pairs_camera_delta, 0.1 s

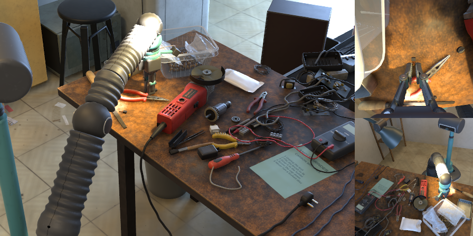R -91 -96 1945, -2 80 60, 50 53 -69, 8. Camera 1095, 2 -80 -59

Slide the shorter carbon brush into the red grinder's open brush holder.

position x=+0 y=+1 z=+3 grip=-8
